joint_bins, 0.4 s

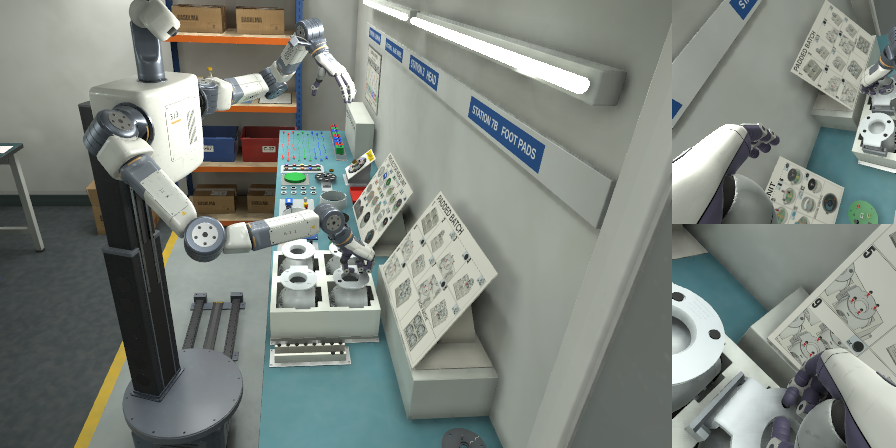R joints 49 13 -53 67 37 -60 11, 665 -38 160, -4 -3 -100, 87 49 -5, 4, tips 18 33 106, 18 61 107, 6 43 74, -10 41 66, -22 40 59. L joints 80 72 -38 111 92 -95 15, 470 343 572, 0 0 -100, -93 38 0, 96, tips 15 21 118, 21 -114 119, 4 -115 121, -13 -115 117, -28 -113 96. Torso joints 863. Base. Camera 858 -1173 929, -20 86 -47, 97 24 4

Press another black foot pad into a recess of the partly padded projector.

127 149 137 154 138 117 124 12 128 128 128 128 128 128 128 128 128 128 128 128 128 128 128 129 128 128 129 128 127 129 255 128 128 128 128 128 128 128 128 128 128 128 128 128 128 128 128 128 128 128
